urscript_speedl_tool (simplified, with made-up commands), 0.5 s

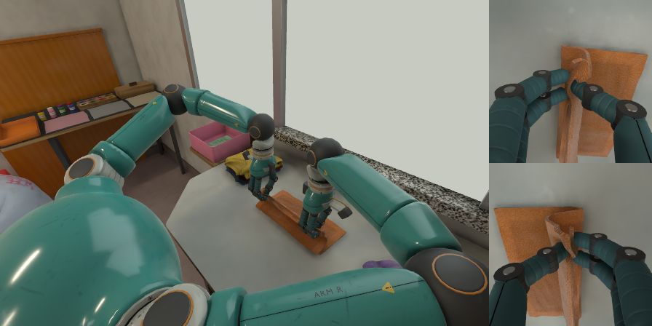R 146 524 441, -1 100 1, -78 0 -63, 1, tips 0 -9 144, 12 8 145, -12 9 146. L 23 524 593, 0 100 0, 77 0 64, 1, tips 0 9 144, 12 -9 146, -12 -10 145. Base. Camera 598, -4 56 83, 100 8 0

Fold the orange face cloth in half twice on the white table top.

right: speedl(in_tool([-0.001, -0.027, 0.016, 0.00, 0.00, 0.00]), a=5)
right: rq_move(255)
right: set_thumb([0.000, 0.000, 0.000])
right: set_index([0.000, 0.000, 0.000])
right: set_middle([0.000, 0.000, 0.000])
left: speedl(in_tool([-0.002, 0.029, 0.018, 0.00, 0.00, 0.00]), a=5)
left: rq_move(255)
left: set_thumb([0.000, 0.000, 0.000])
left: set_index([0.000, 0.000, 0.000])
left: set_middle([0.000, 0.000, 0.000])
set_base([0.000, 0.000, 0.000])
